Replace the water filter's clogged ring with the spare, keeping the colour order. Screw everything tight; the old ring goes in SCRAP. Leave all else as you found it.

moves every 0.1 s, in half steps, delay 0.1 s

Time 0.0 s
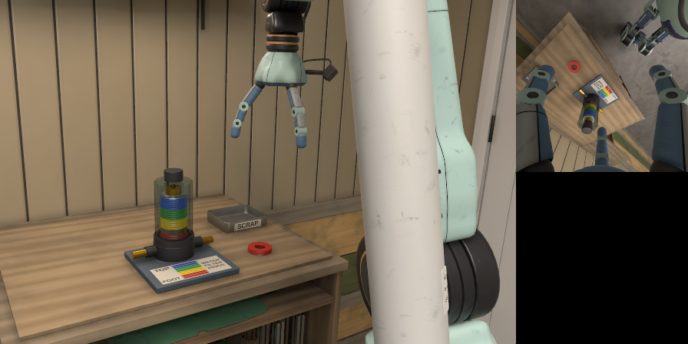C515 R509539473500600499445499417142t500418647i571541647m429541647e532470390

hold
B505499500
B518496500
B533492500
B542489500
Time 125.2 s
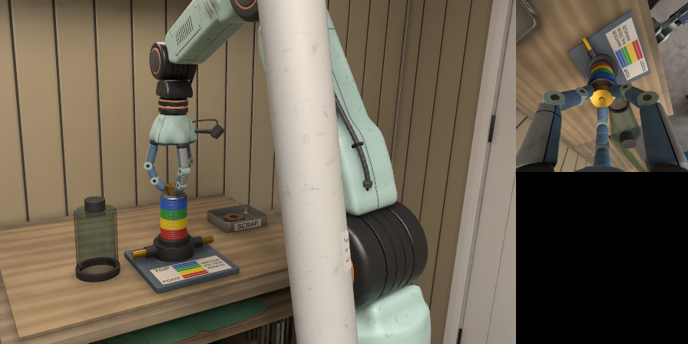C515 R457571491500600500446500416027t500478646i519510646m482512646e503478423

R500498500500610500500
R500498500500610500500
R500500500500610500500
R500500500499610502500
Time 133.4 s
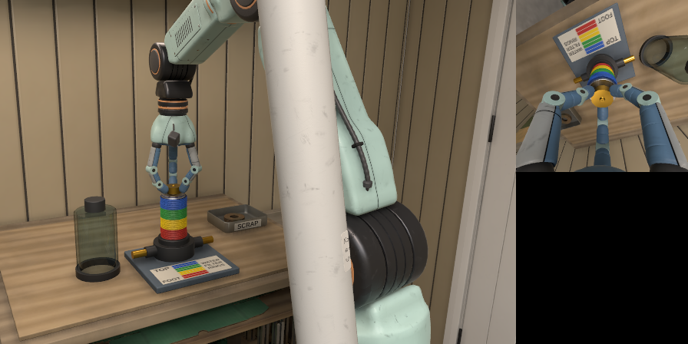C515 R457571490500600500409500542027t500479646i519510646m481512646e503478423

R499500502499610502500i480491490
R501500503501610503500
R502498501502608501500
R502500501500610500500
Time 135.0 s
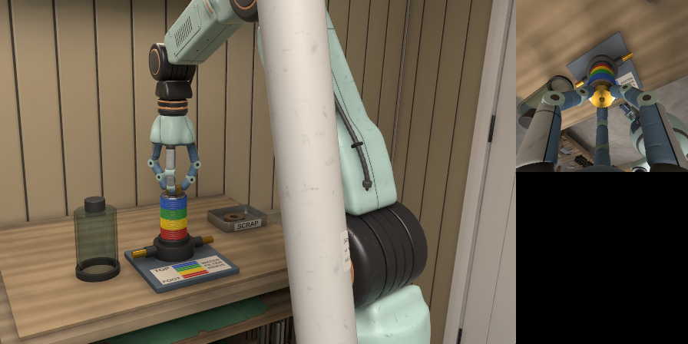C515 R457571491500600501583500445027t500479646i519510646m481512646e503478423

hold
hold
hold
Rt500508497i490496496m510494496
R500498500500496500500t500501500i499500500m501500500
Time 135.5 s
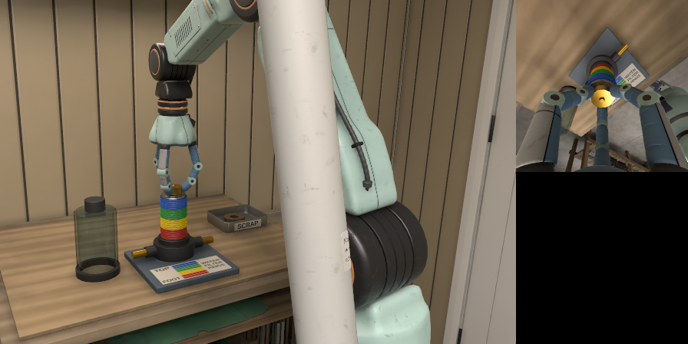C515 R457571491500600500572500430027t500479646i519510646m481511646e503478423

R500498500500482500500t500498500i502501500m498501500
R501500498500464500500t500496500i503502500m497502500
R501500498500434500500t500494499i505503499m496503499
R500500500500408500500t500494500m496502500
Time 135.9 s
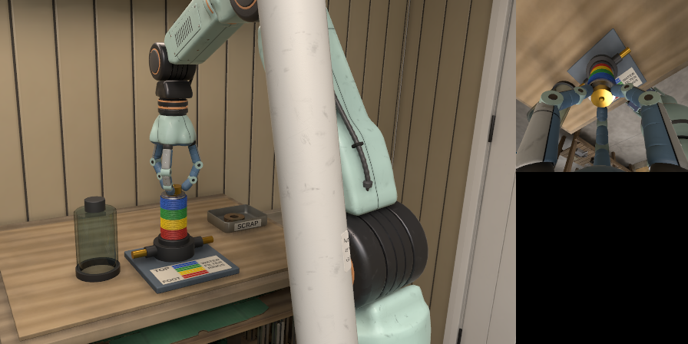C515 R457571490500600500584500446034t500475647i521512647m479513647e503478423

R500500500501396498500t500497500i503502500
R500500500501392498500
R500500500498392499500
R500500500498390499500
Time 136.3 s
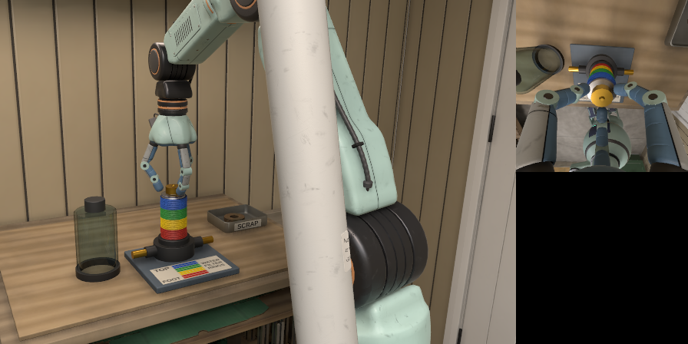C515 R457571490500600500598500521041t500471646i525514646m475514646e503478423

R499500502500390500500
R500500500500392500500
R500500500500392500500
R500500500501390498500
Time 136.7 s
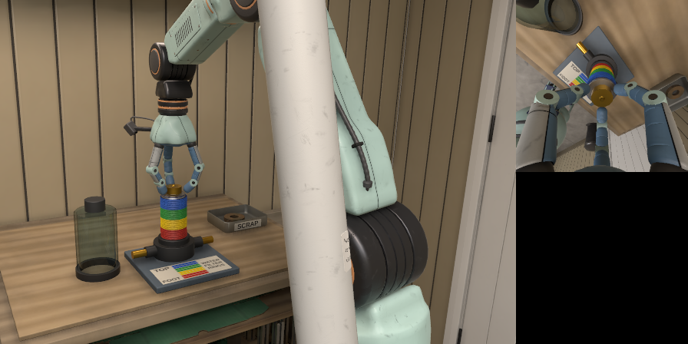C515 R457571490500600500552500585042t500471646i525514646m475514646e503478423

R500500500501390498500
R500500500500390500500
R500500500498390499500
R500500500499394497500
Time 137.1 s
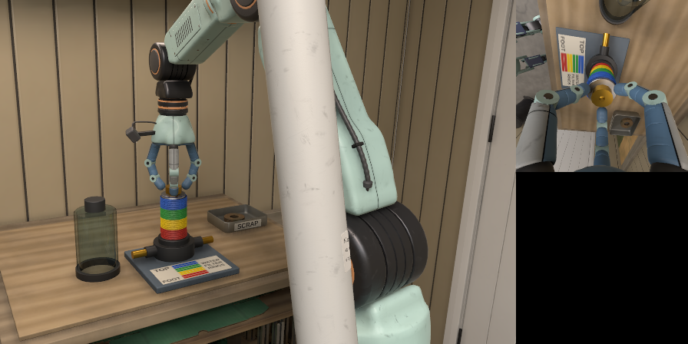C515 R457571491500600500472500596042t500471646i525514646m475514646e503478423

R500502500501392498500
R500500500500392500500
R500500500500392500500
R500500500500394500500
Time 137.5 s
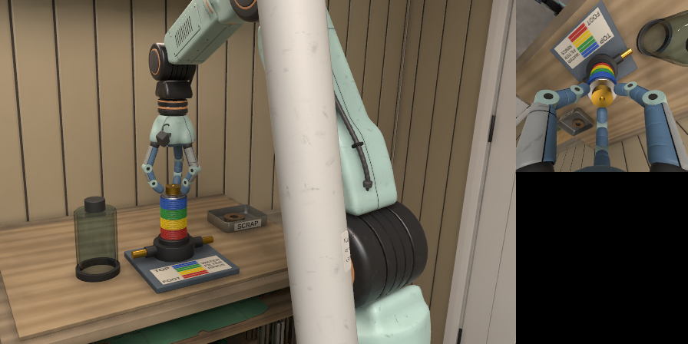C515 R457571491500600500411500545042t500471646i525514646m475514646e503478423

R500500500501392498500
R500500500501392498500
R500500500499392497500
R500500500498392499500
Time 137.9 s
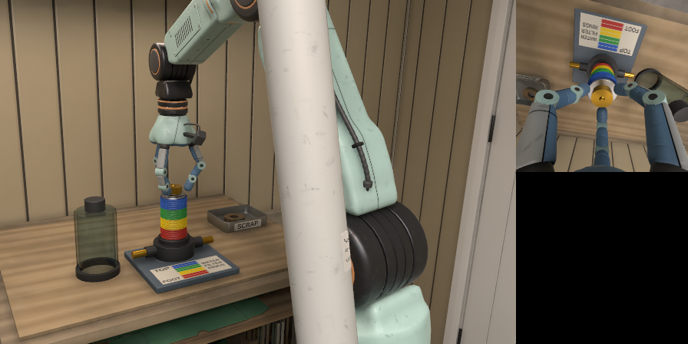C515 R457571491500600500406500467042t500471646i525514646m475514646e503478423

R500500500500392500500
R500500500500390500500
R500500500501392498500
R500500500501392498500
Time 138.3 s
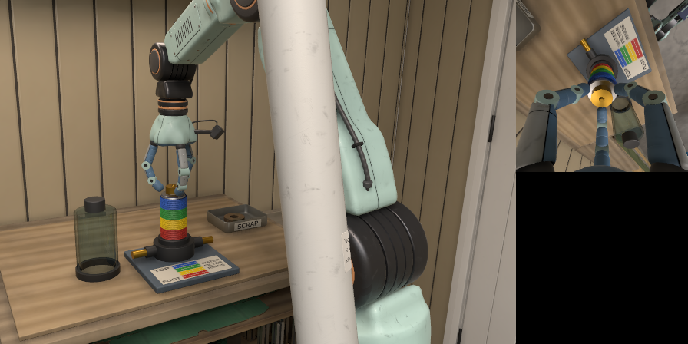C515 R457571491500600500460500408042t500471646i525514646m475514646e503478423

R500500500500390500500
R500500500500400500500
R500500500500438500500
R500500500500478500500
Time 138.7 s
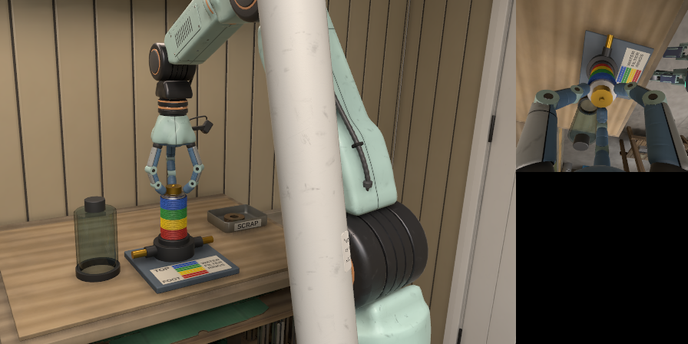C515 R457571491500600500533500406042t500471646i525514646m475514646e503478423

R500500500500496500500
hold
Rt500505500i496498500m504498500
hold
R500500500500502500500t500505500i496498500m504497500
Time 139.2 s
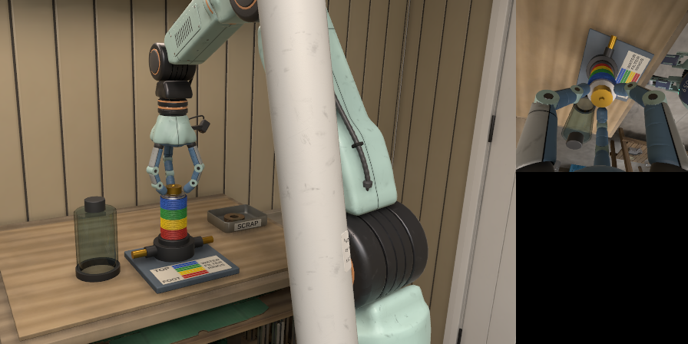C515 R457571491500600500537500407040t500472646i524514646m476514647e503478423

Rt500505500i496497500m504497500
R502500501500504500500t500505500i496497500m504497500
R502500501500512500500t500499500i496497500m502499500
R500500500500526500500t500504498i496498498m505497498
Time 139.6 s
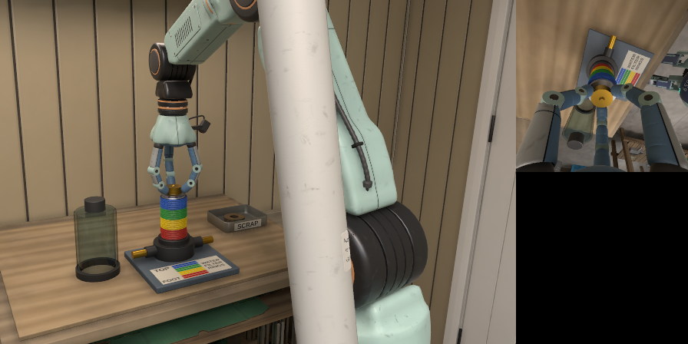C515 R457571491500600500536500407030t500477647i520512647m480512647e503478423

R500502500500558500500t500510495i489494494m512493493
R500502500500590500500t500516493i482491490m518488489
R500500500500606500500t500516493i482491490m519488489
R500500500500610500500
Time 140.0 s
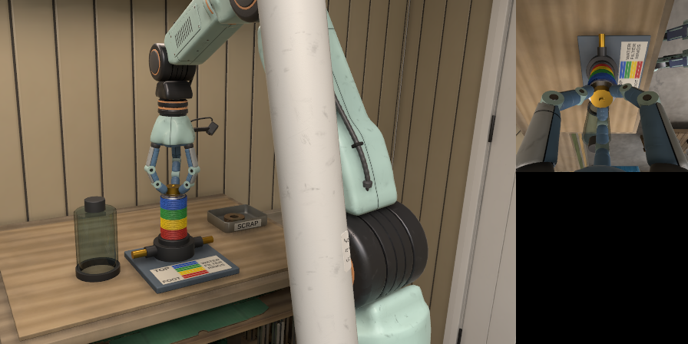C515 R457571491500600500494500400028t500478646i519510646m481512646e503478423

R500500500499608502500
R500498500501608503500m517487490
R500498500500610500500
R500500500500610500500
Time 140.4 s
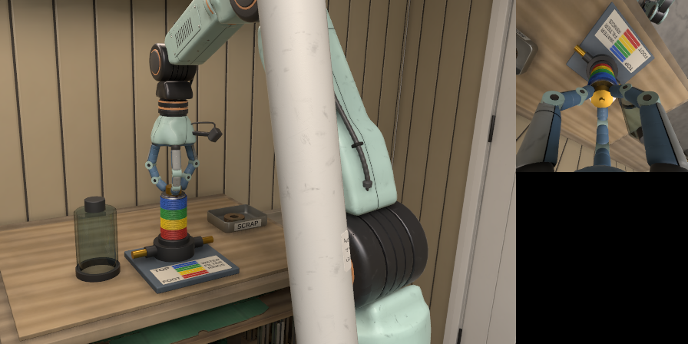C515 R457571491500600500423500436027t500479646i519510646m481512646e503478423

R500500500500608500500
R500498500500608500500
R502498501499610502500
R502500501501610503500
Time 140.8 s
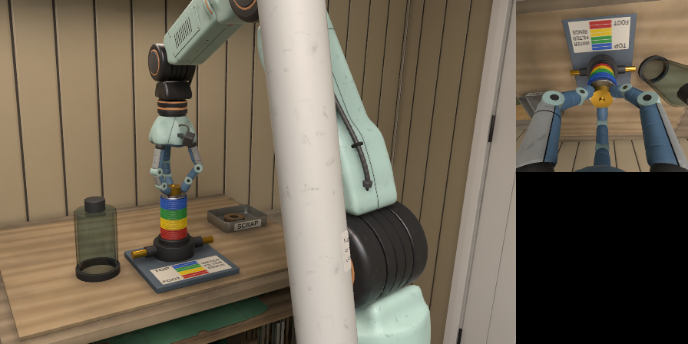C515 R457571490501600500401501512027t500479646i518510646m481512646e503479423

R502500501502610501500
R502498501500608500500t500514494i482492491m517486490
R502498501500610500500
R502500501500610500500
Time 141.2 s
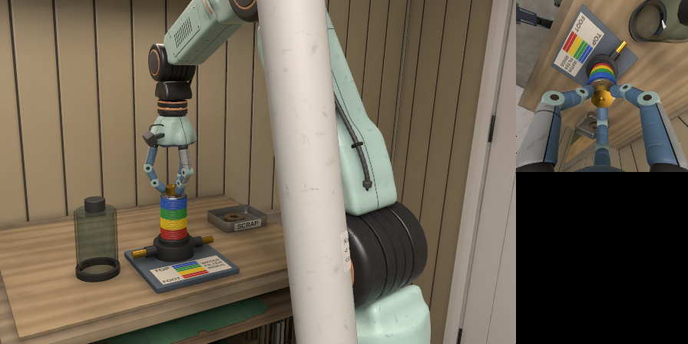C515 R457571490500600500442500581027t500479646i519511646m481512646e503478423

R502500501501610503500
R502498501501610503500
R502498501500610500500
R502500501500610500500
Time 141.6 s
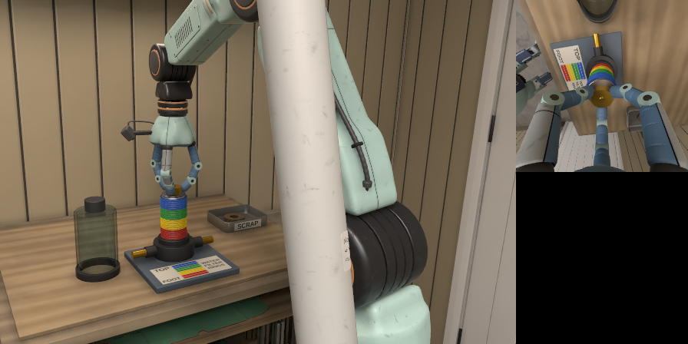C515 R457571491500600500520500598027t500479646i518511646m481511646e503478423

R503500499500610500500
R503498499500610500500
R503500499500608500500
R503500499502610501500
